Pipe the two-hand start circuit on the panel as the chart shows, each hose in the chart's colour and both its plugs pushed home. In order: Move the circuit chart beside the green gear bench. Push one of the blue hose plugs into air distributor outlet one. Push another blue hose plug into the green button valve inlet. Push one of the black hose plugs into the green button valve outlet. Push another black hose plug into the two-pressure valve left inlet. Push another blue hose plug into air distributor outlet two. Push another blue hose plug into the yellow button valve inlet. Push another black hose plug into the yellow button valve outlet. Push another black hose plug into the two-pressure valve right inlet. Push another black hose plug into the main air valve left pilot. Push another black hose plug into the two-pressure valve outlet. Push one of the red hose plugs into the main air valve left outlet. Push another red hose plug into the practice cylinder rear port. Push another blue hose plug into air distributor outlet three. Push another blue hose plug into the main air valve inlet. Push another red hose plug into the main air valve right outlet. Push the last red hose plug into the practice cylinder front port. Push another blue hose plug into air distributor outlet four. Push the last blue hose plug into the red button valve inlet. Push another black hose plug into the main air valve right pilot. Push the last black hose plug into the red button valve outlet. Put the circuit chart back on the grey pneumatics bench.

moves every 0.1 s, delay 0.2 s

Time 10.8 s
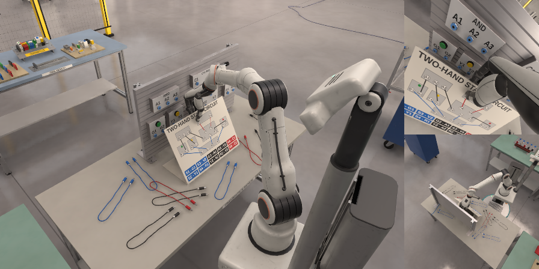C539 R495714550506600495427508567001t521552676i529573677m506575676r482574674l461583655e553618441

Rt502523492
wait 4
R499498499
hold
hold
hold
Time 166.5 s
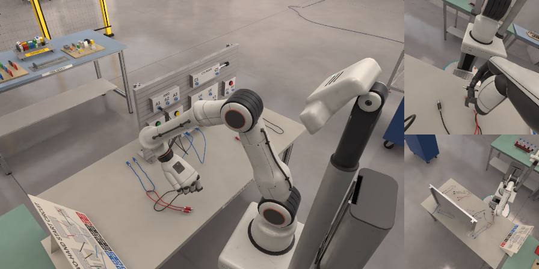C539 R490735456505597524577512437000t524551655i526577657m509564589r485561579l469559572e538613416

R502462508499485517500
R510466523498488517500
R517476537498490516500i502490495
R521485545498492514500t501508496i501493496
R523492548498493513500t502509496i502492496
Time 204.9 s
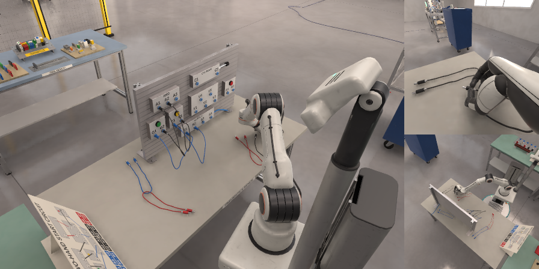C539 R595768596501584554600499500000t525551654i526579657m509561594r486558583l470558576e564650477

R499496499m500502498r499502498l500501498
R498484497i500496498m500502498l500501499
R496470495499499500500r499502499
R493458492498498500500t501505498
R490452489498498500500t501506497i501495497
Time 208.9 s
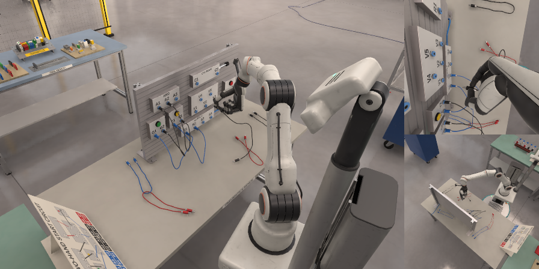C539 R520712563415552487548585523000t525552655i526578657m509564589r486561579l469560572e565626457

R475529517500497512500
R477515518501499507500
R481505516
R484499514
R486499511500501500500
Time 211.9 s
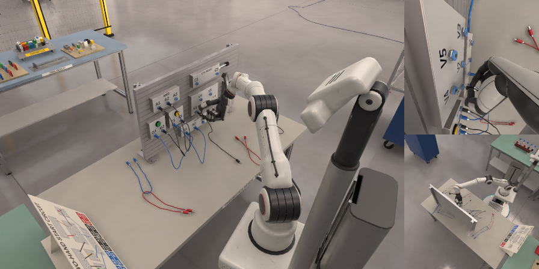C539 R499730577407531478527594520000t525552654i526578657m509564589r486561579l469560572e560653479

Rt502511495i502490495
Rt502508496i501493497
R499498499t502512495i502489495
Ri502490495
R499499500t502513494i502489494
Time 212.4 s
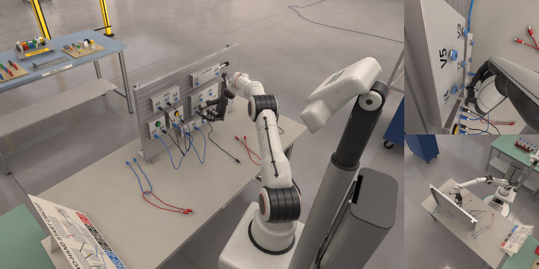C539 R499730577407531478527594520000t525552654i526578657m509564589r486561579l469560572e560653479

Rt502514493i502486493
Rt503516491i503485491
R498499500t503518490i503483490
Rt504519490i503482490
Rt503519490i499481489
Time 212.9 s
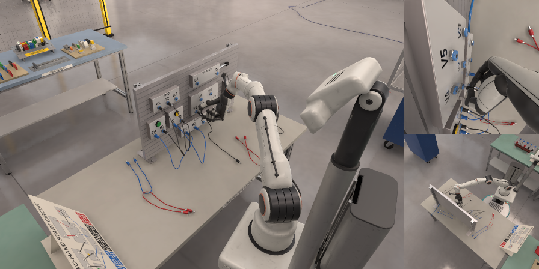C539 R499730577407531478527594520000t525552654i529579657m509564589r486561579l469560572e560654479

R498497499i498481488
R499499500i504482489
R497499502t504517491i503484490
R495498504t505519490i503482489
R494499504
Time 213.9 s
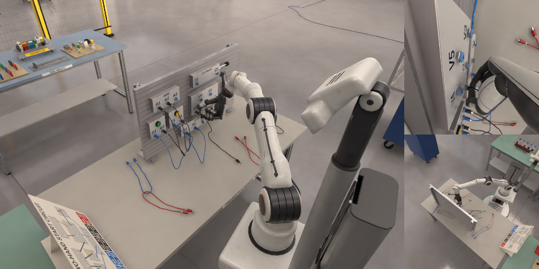C539 R497730579407531478527594520000t522553654i526578657m509564589r486561579l469560572e559657481

R496499500
R498499498
R501499496
R501499495
Rt503517491i503483489
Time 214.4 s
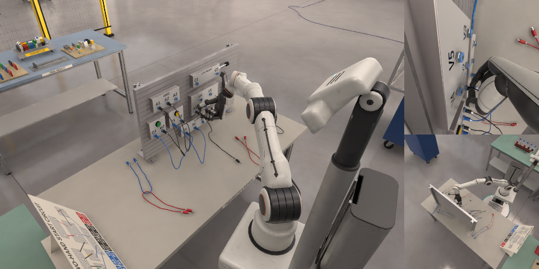C539 R497730579407531479527594520000t523552654i526578657m509564589r486561579l469560572e559656480

Rt503517491
R500498498t503518490i503482488
hold
hold
hold
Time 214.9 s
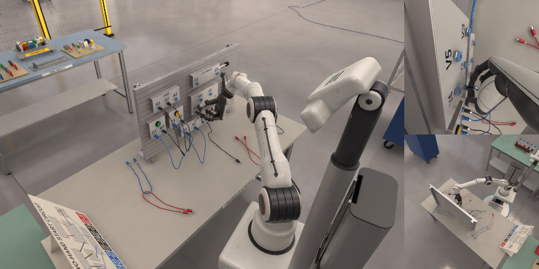C539 R497730579407531478527594520000t524552654i527578657m509564589r486561579l469560572e559656480

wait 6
Rt503517491i504483489
Rt501509496i502491495
Rt500499500i500499500
Ri500501500
Rt500498500i500502500
R500499498t500498500i500502500
Rt500496500i500503500
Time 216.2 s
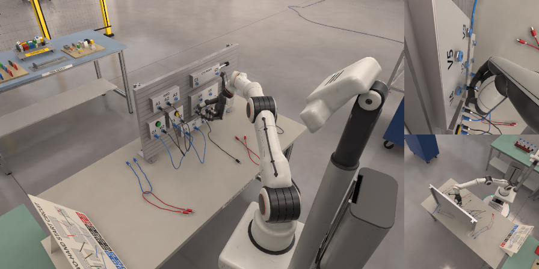C539 R497730579407531478527594520000t524551655i526579657m509564589r486561579l469560572e559656480

Rt500491500i498511499m500498507r500499502l500499502
Rt500494500i498511499m500497510r500497509l501497507
Rt501497500i499506499m500499512r500498507l501498505
Rm500500509r500496507l501498508
Ri500498500m500501506r500497505l501499506
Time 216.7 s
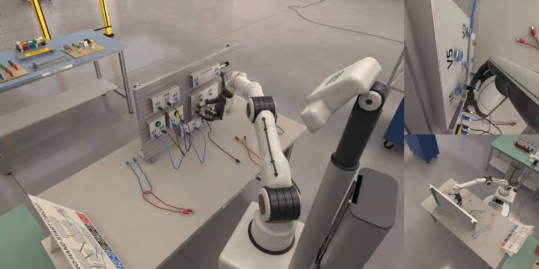C539 R497730579407531478527594520011t524543654i525591656m509561597r486559585l469557577e559656480

R501498499t500501500
Rm500500502r500500503
Rr500501502l501500501
Rr500501502
Rr500501502
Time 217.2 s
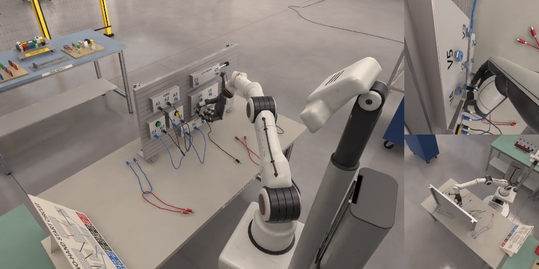C539 R497730579407531478527594520010t524544654i525590657m509562604r486556591l470556583e559656480

R505497501
R513494504
R522493503
R527493497
R530495493504495502500
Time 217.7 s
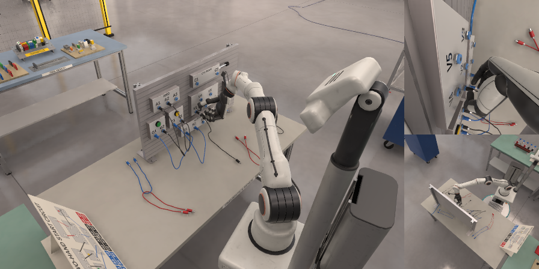C539 R501728580407531479527594520010t524544655i525590657m509561605r486557594l470556584e562657481

R531496494510487504500
R531500494514480505500
R529502493516476506500
R524504490516475507500
R519505487516475507500
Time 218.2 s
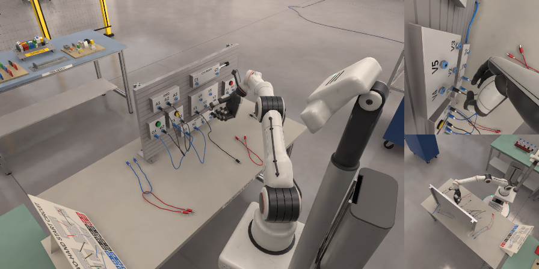C539 R516727577411530467518592536010t524544654i525590657m509561605r486557594l470556584e568656481

R514507484516475507500
R511510482516474508500
R509512482515474508500
R508513481515474508500
R507512481515475508500
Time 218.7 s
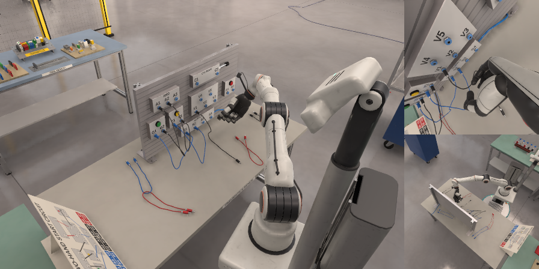C539 R527732568433536435478574563010t524544654i525590657m509561605r486557594l470556584e574668485

R508513481515474509500
R509512483515475509500
R511512484515475509500
R511510483515475509500
R510510483515474509500
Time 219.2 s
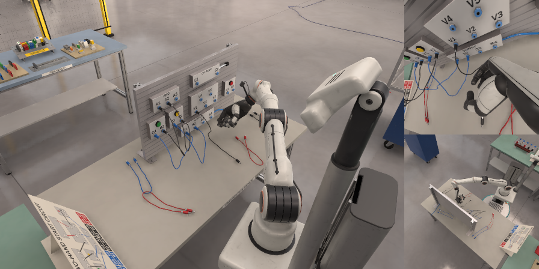C539 R534740558462549422438549561010t524544654i525590657m509561605r486557594l470556584e574676488

R508508484515474509500
R508510484514474509500
R508512483513473508500
R508515483512473508500
R507517484511473508500
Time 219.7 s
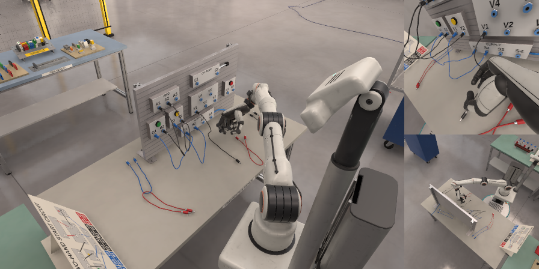C539 R540747551489567427408522533010t524544654i525590657m509561605r486557594l470556584e573680488

R508520485510474508500
R508521487508476508500
R508520489506480507500
R507518490504483505500
R506515491503486504500
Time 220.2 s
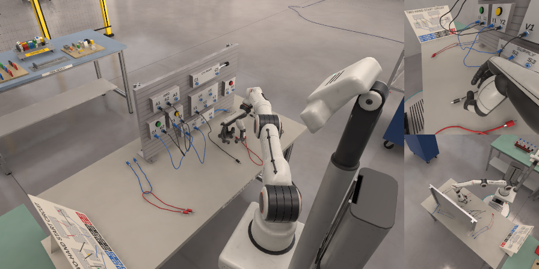C539 R545757545508580440400506494010t524544654i525590657m509561605r486557594l470556584e570684489

R504509494502491503500
R502503496
hold
hold
hold
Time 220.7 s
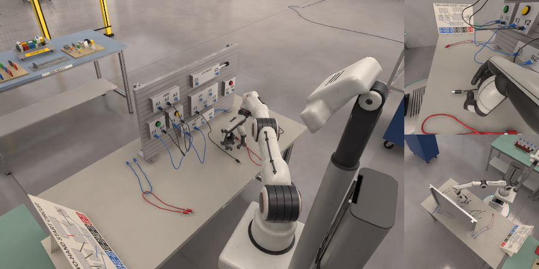C539 R548764543514584447404499473010t524544654i525590657m509561605r486557594l470556584e569688490

hold
hold
R500500498
hold
R500499498
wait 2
R501500497
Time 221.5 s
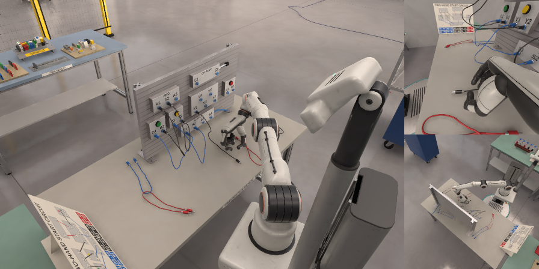C539 R548764543514584447404499473010t524544654i525590657m509561605r486557594l470556584e569687489

R504505488
R507510479
R507512475
R507513477
R505512486
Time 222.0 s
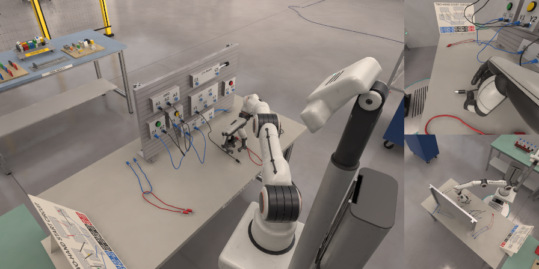C539 R550767538514584447404499473010t524544654i525590657m509561605r486557594l470556584e569680488

R502511495
R500508499
R500506499
R500504499
R500503499
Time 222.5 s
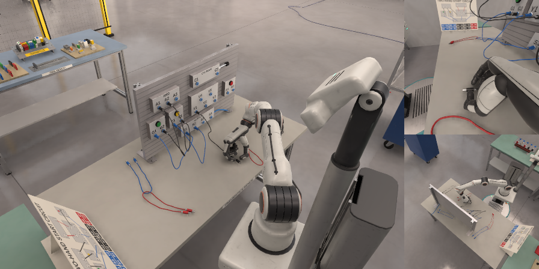C539 R552774532514584447404499473010t524544654i525590657m509561605r486557594l470556584e570675487

hold
hold
hold
R500500499
hold
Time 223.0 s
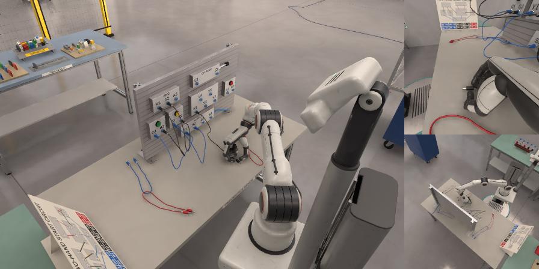C539 R552775532514584447404499473010t524544654i525590657m509561605r486557594l470556584e570676488

hold
Rt500502500i501497500
Rt500504500i501495500
hold
R500500499t499503500i500495500
Rt499502500i500495500
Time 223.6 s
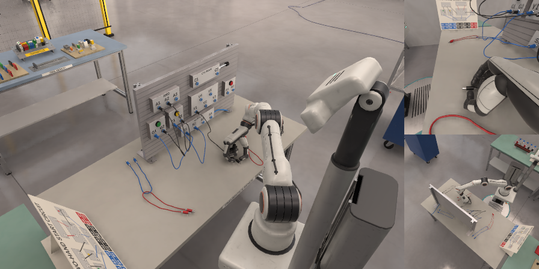C539 R552776532514584447404499473006t525547654i526586657m509561605r486557594l470556584e570676488

Rt499502500i500495500
Rt500503500i501495500
Rt499499500i500499499
Rt500503499i501495498m500500499r500501499l500500499
Rt500508497i501491496m500500496r500500496l500500496
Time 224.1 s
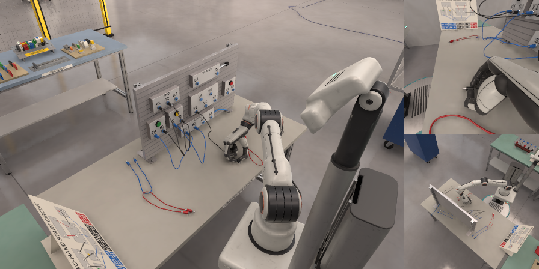C539 R552775532514584447404499473000t525550655i526581657m509561605r486557594l470556584e570676488

Rt501511496i502489495m500500495
R500496498m500500495r500500496l501501496
R500491498t501510496i502491496m500500495r500500496l501501496
R500484499t500509496i501492496m500500496r500500496
R500480500t500506498i501495498m500500496r500501496l500501497
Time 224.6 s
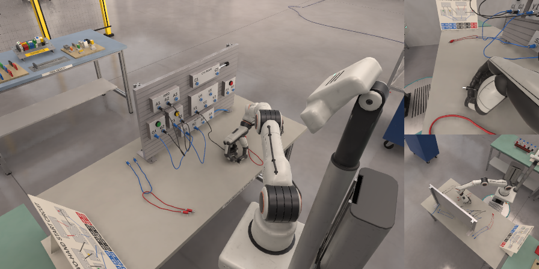C539 R552775532514584447404499473000t525551654i526578656m509562600r486557589l470556580e570676488

R500485499t500505498m500500496r500501496l500501497
Rm500500496r500501496l500501497
Rm500500496r499501496l500501497
Rm500501497
R500498499499501499500
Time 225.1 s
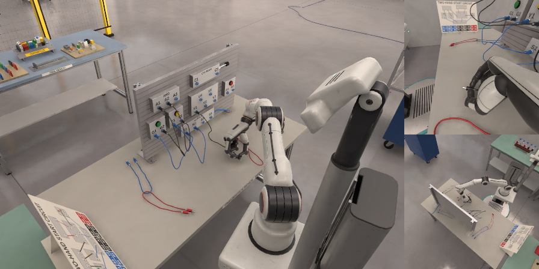C539 R552769532514584448404499473000t525551655i527578657m509562593r486558582l470558574e570671486

R495490500497505497500m500502498r500502499l500501499
R490482500495511495500
R485475501493515493500r500502499
R483472500491518492500t501507497i501494497r499502499
R482471501490520491500t501508496i501493496
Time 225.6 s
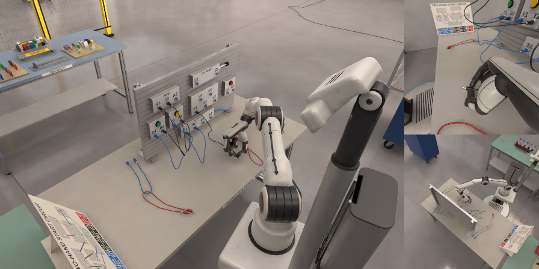C539 R549765532513581443402503481000t525551655i527578657m509564589r486559580l469560572e570670486

R482471500489520491500t501509496i501492496
R483473500488520492500t501510495i501491495
R484476500487519492500t501511495i502490495
R484477501487519492500
R484479501487519492500
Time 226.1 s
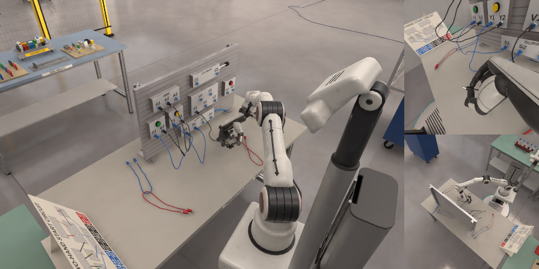C539 R538748532500564423404521518000t525551655i526578656m509564589r485561579l469560572e569662483

R484480502486519492500
R485482502486518492500
R485482502486518492500
R484481501486518492500
R484481501485518492500
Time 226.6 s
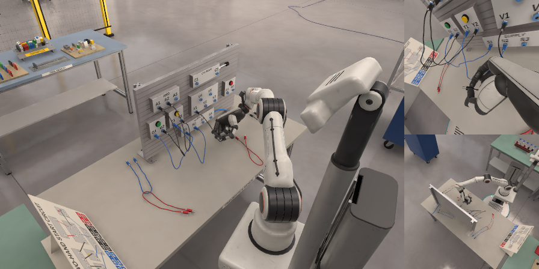C539 R528736533479544412419543540000t525551655i527578657m509564589r485561579l469560572e569657481

R484480502485517492500
R484480502485517491500
R484479502485517492500
R485478502485517492500
R485478502484517492500
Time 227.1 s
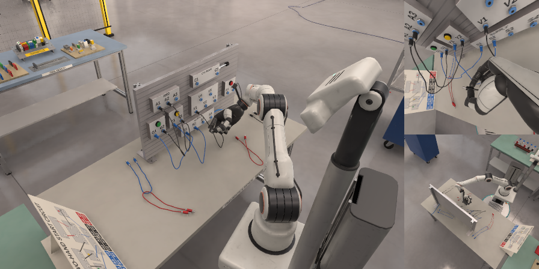C539 R518725534455523414444568547000t525551655i527578657m509564589r485561579l469560572e568650477

R485478502484517492500
R486479502484516492500
R485479502484516493500
R485479502484516493500
R484479502483516493500
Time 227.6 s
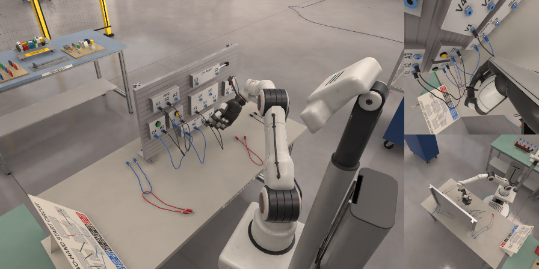C539 R508713537432507427469588537000t525551655i527578657m509564589r485561579l469560572e567641471

R483479501483516493500
R481480501483516493500
R479480501483516494500
R477480500482515494500
R476480499482515494500
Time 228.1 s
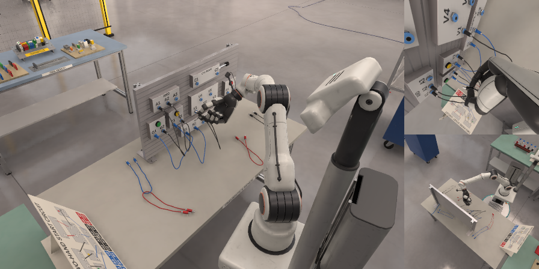C539 R498702540413498451490599513000t525551655i527578657m509564589r485561579l469560572e564633465

R477482500484513495500
R478486503487511496500
R480492509493506498500
R481496513
R484499514
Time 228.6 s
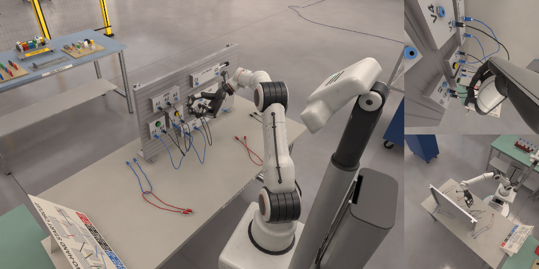C539 R484693543403495475499599486000t525551655i527578657m509564589r485561579l469560572e560630461

R487499511
R493499505
hold
Rt501510496
R501499499500501500500t500506497i500494497
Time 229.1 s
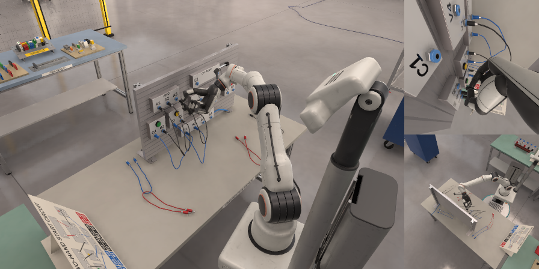C539 R477693549403496475499599485000t525551655i527578657m509564589r485561579l469560572e557635465

Rt500505498i500495498
hold
hold
hold
R499498500
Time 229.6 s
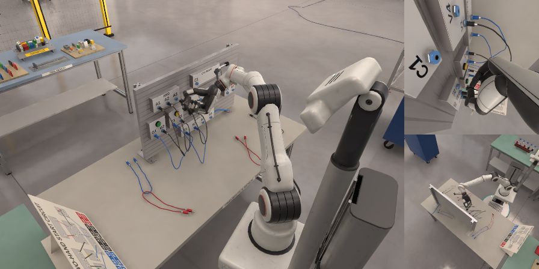C539 R478693549403495476499599485000t525551655i526578657m509564589r485561579l469560572e557635465

R497498501
R496499502
R497499502
R498499501
R498499501
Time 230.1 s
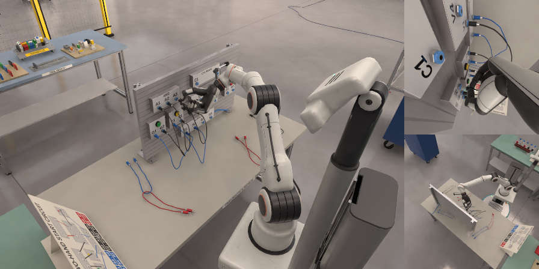C539 R476693550403496476499599485000t525551655i526578657m509564589r485561579l469560572e557636466

R497499501
hold
R499498499
hold
hold
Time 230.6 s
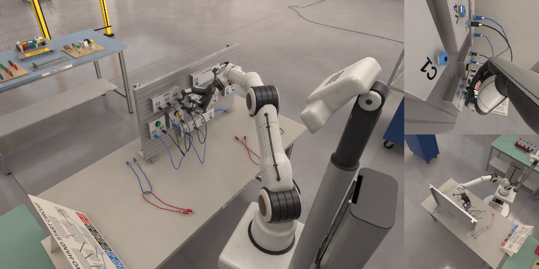C539 R475693551403495476499599485000t524551655i526578657m509564589r485561579l469560572e556637467

Rt500506497i501494497
Rt501507497i502493497
Rt501508496i502492496
R500499499t501509496i502491496
Rt501510495i501490495
Rt502513494i502487493
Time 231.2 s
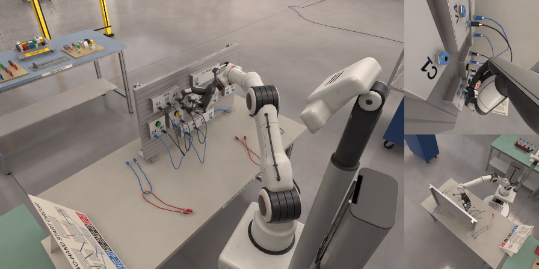C539 R475693551403495476499599485000t525552655i527578657m509564589r485561579l469560572e556637467

R499498499t502519490i503482489m500500501
R499499499t502515493i503485492m499500500
R499499500t502516492i503484491
R499498500t502518491i502482490m500500499
R498498500t502520489i498480487
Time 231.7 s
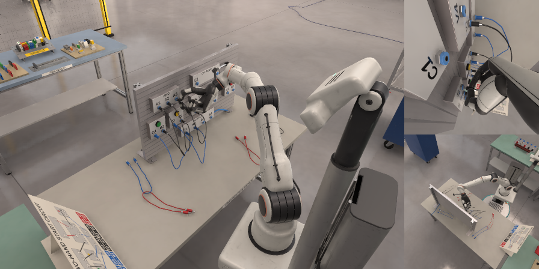C539 R475693551403495476499599485000t525552655i528578657m509564589r485561579l469560572e556637467

R498497500i494482489
Ri500479486
R499499499t506517491i503480487
R497499500i504481488
R495499503t505514494i503484490r500501499
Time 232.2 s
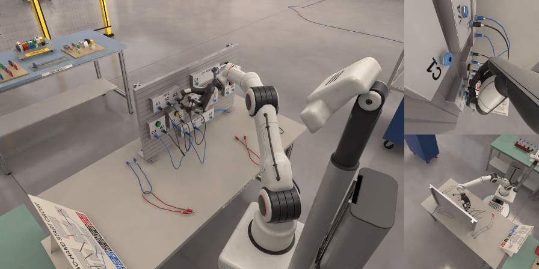C539 R474693552403495476499599485000t521553654i526579659m509564589r485561579l469560572e556638468

R493499504t506516493i504482489
R493499505t506517491i504481487
R493499503t506519490i505479486
hold
Ri504479487
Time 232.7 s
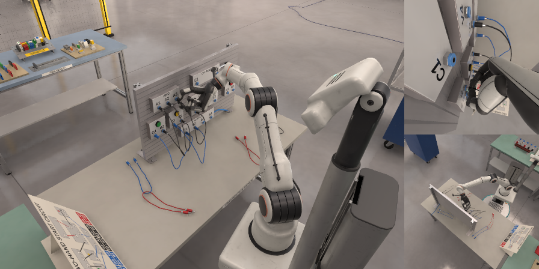C539 R473693554403496476499599485000t521553654i526579658m509564589r486561579l469560572e555640469

hold
hold
R494499502
R493499504
R493499503
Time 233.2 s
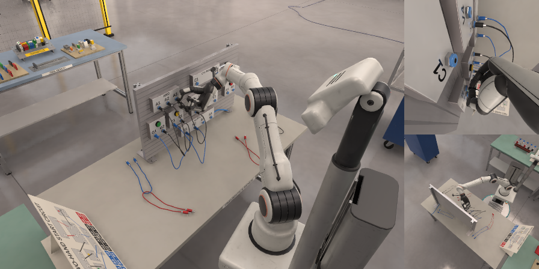C539 R473693554403495476499599485000t521553654i526579658m509564589r486561579l469560572e555640469

hold
R495499501
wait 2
R498499498
R500499496
R501499495
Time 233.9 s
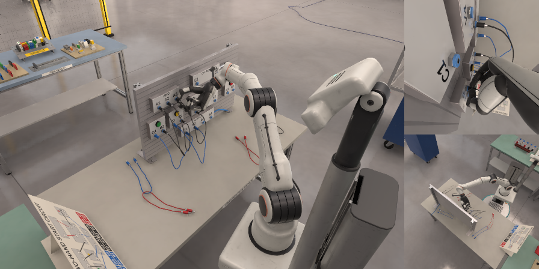C539 R472693554403495476499599485000t521553654i526578658m509564589r486561579l469560572e555641470

hold
hold
R501498498
hold
hold
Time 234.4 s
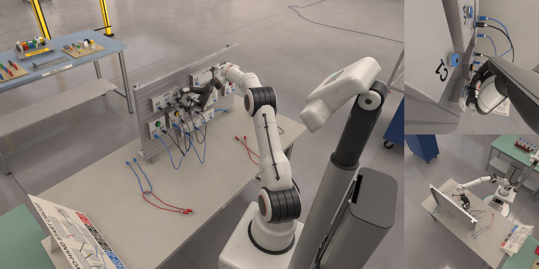C539 R473693554403495476499599486000t522553655i526578658m509564589r486561579l469560572e555640469

hold
Rt504517491i503482489
R501499497t501507497i501492496
Rt499500500i499500500
R500499498t499499500i499501500
Rt499498500i499502500
Rt500497500i500503500
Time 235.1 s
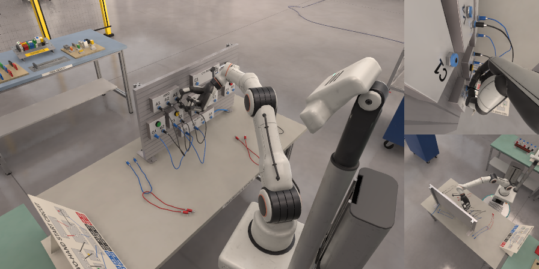C539 R473693554403495476499599485000t523552655i527578658m509564589r486561579l469560572e555640469

Rt500495500i499506500m500500501r500500501l500500501
Rt501489501i498512498m500499507r500499502l500500504
Rt501493499i498509498m500499508r500497509l501497507
Rt501498499i499504499m500500508r500498505l502496509
Rt501502499m500500508r500498509l501498505
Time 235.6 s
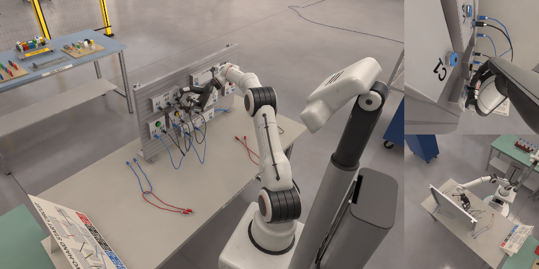C539 R472693554403495476499599485007t523546655i526586658m509563590r486561580l468560573e555640469

Rm500499508r500498507l500500502
Ri500499500m500500503l500500503
Rm499500503r500500503l501499503
Rl501499503
Rr500500501
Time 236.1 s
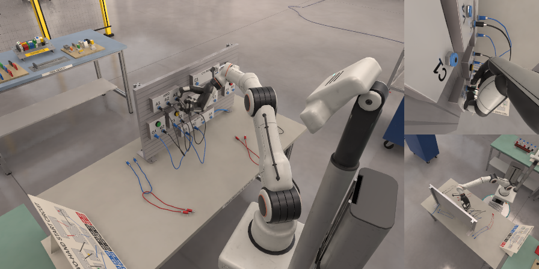C539 R473693554403495476499599485011t524544654i525590657m509562603r486557592l469557582e555640469

R502499499m500500502
R508499502
R515500505m500500501
R523501502
R529501495
R530494488507494502500
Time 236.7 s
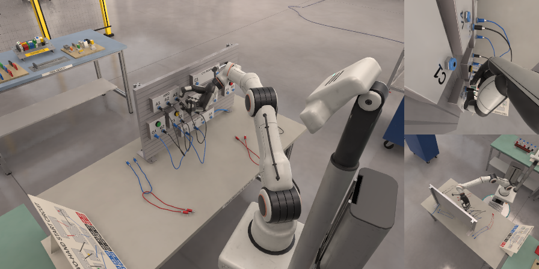C539 R477693555403496476499599485010t524544654i525590657m509562605r486557594l470555585e557640470

R528486484515486504500
R525483481520481504500
R523481479522479505500
R519480475522478506500
R515481473522477507500
